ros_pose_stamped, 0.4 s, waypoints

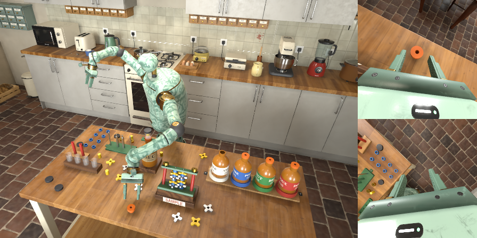R 577 -210 319, 37 10 -92, 31 -95 2, 58. L 479 748 77, 27 62 -74, 92 -40 -1, 58. Base. Camera 578 1604 1106, -32 -78 -54, -93 37 2
right_pose: {position: {x: 0.5774, y: -0.2099, z: 0.3186}, orientation: {x: -0.968, y: -0.156, z: -0.194, w: 0.022}}
right_gripper: {position: 0.0584}
left_pose: {position: {x: 0.4794, y: 0.7480, z: 0.0766}, orientation: {x: -0.780, y: -0.510, z: -0.301, w: 0.200}}
left_gripper: {position: 0.0577}
base: {forward: 0.0000, left: 0.0000, turn_left: 0.000}

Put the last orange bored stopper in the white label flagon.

right_pose: {position: {x: 0.5775, y: -0.2100, z: 0.3186}, orientation: {x: -0.968, y: -0.156, z: -0.194, w: 0.022}}
left_pose: {position: {x: 0.4912, y: 0.7716, z: 0.0544}, orientation: {x: -0.779, y: -0.509, z: -0.303, w: 0.203}}
base: {forward: 0.0000, left: -0.0001, turn_left: 0.000}
